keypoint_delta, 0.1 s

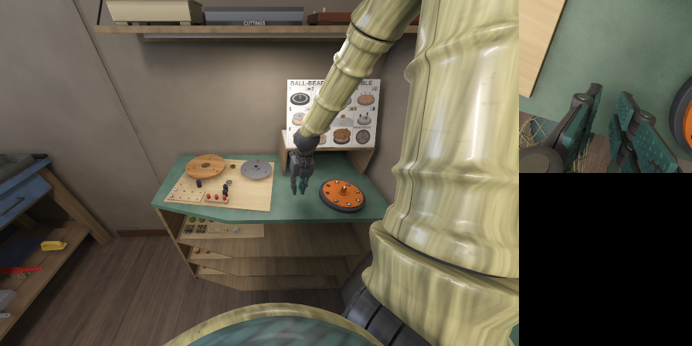R 161 522 547, 0 100 0, 100 0 6, 21. Camera 614, 0 63 78, 100 0 0

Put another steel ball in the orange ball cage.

R446499506494500501503501500
